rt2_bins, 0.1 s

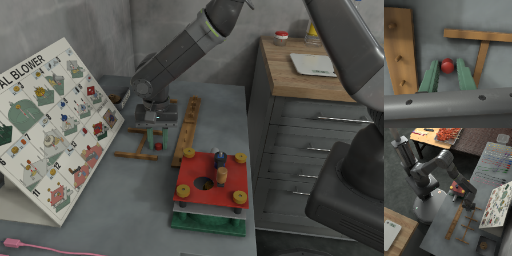R 585 164 15, 0 0 -100, 80 60 0, 27. Base. Camera 145 662 514, 46 -70 -55, -82 -57 3

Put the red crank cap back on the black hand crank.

0 128 128 128 128 128 128 253 128 128 128
